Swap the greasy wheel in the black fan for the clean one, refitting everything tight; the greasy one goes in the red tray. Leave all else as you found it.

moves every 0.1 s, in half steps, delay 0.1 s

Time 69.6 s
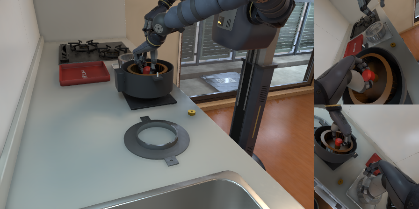C528 R496560540500600500414500448032t515523624i524570625m507571626r490540566l478539560e503498632 L490581479500600500569500427029t514475624i524431625m506431625r490459561l479460555e563496420

L499496501500470500500t503479495i499507499m499512496l500500498
L500496500500470500500t503479494r500499497l500500498e486432550
L500496500500470500500t502484497i499505499m499509497l500499498e489446544
L501498501500468500500t501487497i499504499m500507498r500499498e494474524
L501498501500466500500m500508497e501498501
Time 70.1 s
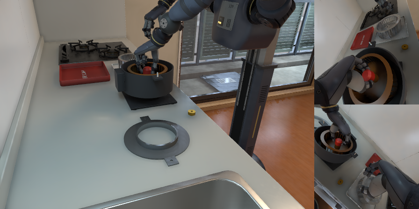C528 R496560540500600500414500448032t515523624i524570625m507571626r490540566l478539560e503498632 L490581479500600500586500449030t515476625i524431625m506431626r490459557l478459552e560483430

L501498501500462500500t502487497m500507497r500499499l500499499e505524480
L500498500500460500500t503486497m500509497e506542467
L500498500500462500500r499499499e503548467
L499498501500462500500t502484496i500505498m500510496e498544476
L500496500500448500500t501489497i500503499m500508497
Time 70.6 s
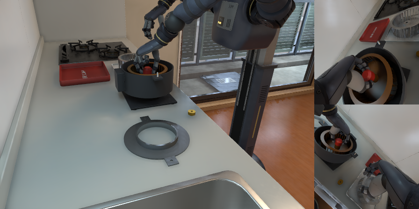C528 R496560540500600500414500448032t515523624i524570625m507571626r490540566l478539560e503498632 L490581479500600500598500480030t515476625i523430625m506431626r490458556l478458551e561492423

L499496501500422500500t501487497i500504499r500499500e468534508
L499496501499400501500t501485497i499505499m499509497
L500496500499390501500t502481495i499507499m499511496
L499496501500388500500t503478494i499508498m499512495
L500496500499388499500t503477493i499508498m500512495e434508570
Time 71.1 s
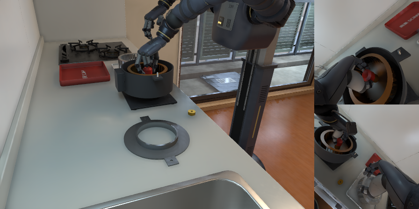C528 R496560540500600500414500448032t515523624i524570625m507571626r490540566l478539560e503498632 L490581479500600500588500548030t515476625i524431625m506431625r490457556l478458551e551497429

L500496500499390499500
L500496500499390499500t502478494e448516567
L500496500500388500500
L500496500499388499500e463516556
L500496500499400499500t502480495i499507499m499511496
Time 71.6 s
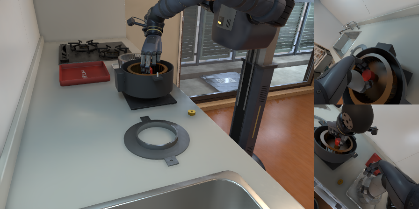C528 R496560540500600500414500448032t515523624i524570625m507571626r490540566l478539560e503498632 L490581479500600501506499600029t516475625i524431625m506432625r490457556l478458551e536502446

L500496500500420500500t502481495i499506499
L501496499500446500500m500511496
L501496499500474500500t501487497i499504499m500508497
Lt501488497
Li499503499
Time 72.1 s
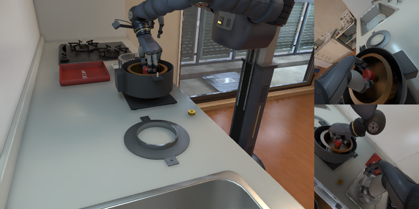C528 R496560540500600500414500448032t515523624i524570625m507571626r490540566l478539560e503497632 L489581479500600500447500585030t516476625i524431625m506431625r490457556l478458551e532507452

hold
Lt501486497i500504499
Lt502484496i500506499m500510497
L503494500t502483496m500510496
L503492500
hold
Lt501481495m500510496
Li499507498m500511496
Lt501484496i499506499m500509497
Lt500494499i500502500m500503499
L501492499500502500500t500501500i500499500m500499500
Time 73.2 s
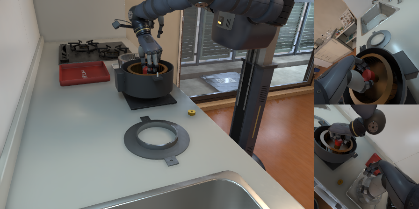C528 R496560540500600500414500448032t515523624i524570625m507571626r490540566l478539560e503497632 L490581479500600500447500585030t516476625i524431625m506431626r490457556l478458551e532507452

L501494499500506500500t500502500i500498500m500498500
L503496500500510500500t500502500i500497500m500497500
L501500501500524500500t500503500i500496500m500496500e504488498
L500500500500540500500t500504500i500496500m500495500r500500503l500501501
L500500500500568500500t499503500r500502506l501502505
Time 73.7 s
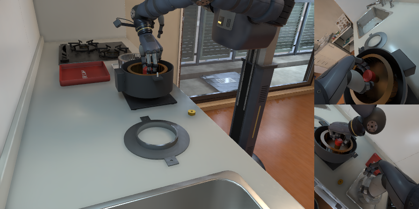C528 R496560540500600500414500448032t515523624i524570625m507571626r490540566l478539560e503498632 L490580479500600500459500591039t516480625i524426626m506427626r490457556l478458551e533505452

L503500500500594500500t499501500r500501504l500502504e526466470
L503500500500608500500r500502505l501501506
L501500499500612500500
L500500500500612500500r500502503l501501504e551478438
L500500500500610500500r500500502l500500502
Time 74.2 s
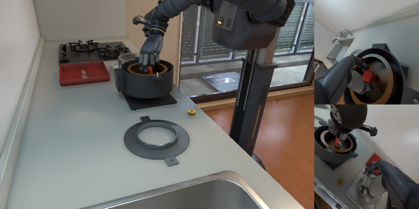C528 R496560540500600500414500448032t515523624i524570625m507571626r490540566l478539560e503498632 L490580479500600500545500589043t515482625i524425626m506424626r490459564l479460558e540498442

L500498500500610500500r500500502l500500501e566490427
L501500499500610500500
L501500499500608500500e572504433
L501500499503604500500
L499498499503586500500e544494470
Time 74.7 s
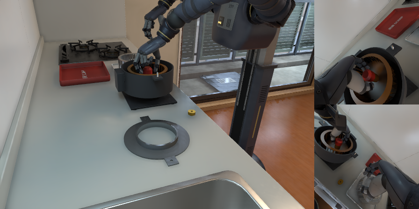C528 R496560540500600500414500448032t515523624i524570625m507571626r490540566l478539560e503498632 L490580479501600499600499509043t515482625i524425626m506424626r490460566l479461560e557496424

L499500499501564501500e524476495
L497500500500552500500
L497500500500548500500
L499498499500548500500e508512488
L499498499500550500500e510554469
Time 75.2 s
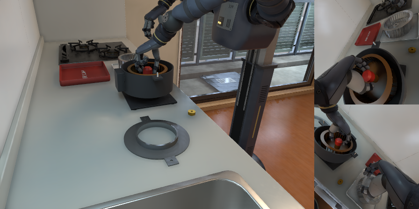C528 R496560540500600500414500448032t515523624i524570625m507571626r490540566l478539560e503498632 L490580479500600499589500454043t515482625i524425626m506424626r490460566l479461560e563492422

L500500497500550500500e512580461
L500502497500552500500e508586469
L500502500500554500500e501584479
L501500501500568500500e491594489
L501500501500582500500e472594506
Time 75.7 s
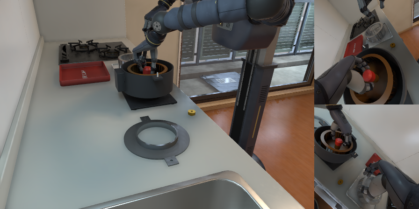C528 R496560540500600500414500448032t515523624i524570625m507571626r490540566l478539560e503498632 L490580479500600499552499414043t515482625i524425626m506424626r490460566l479461560e564515414

L501500499500594500500
L499500499501604501500
L499500501500612500500e424514560
L500500503500614500500
L499498501500612500500e419494580
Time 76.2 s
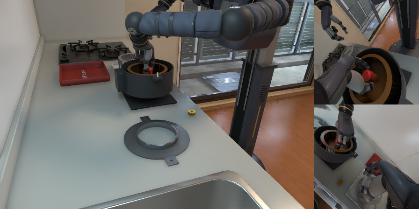C528 R496560540500600500414500448032t515523624i524570625m507571626r490540566l478539560e503498632 L490580478500600500471500404043t515482625i524425626m506424626r490460566l479461560e552526422

L500500500497612500500
L499498499496612502500e437482581
L500498500497612500500e450472576
L500498500497600500500e464468562
L499498499496578502500
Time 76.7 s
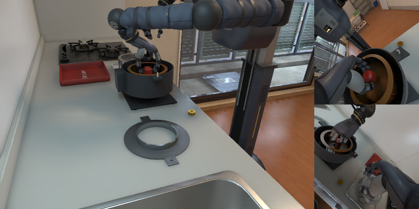C528 R496560540500600500414500448032t515523624i524570625m507571626r490540566l478539560e503498632 L490580479501600502403501474043t515482625i524425626m506424626r490460566l479461560e535523442

L498498496496550502500
L500500497497524500500e493492513
hold
hold
hold
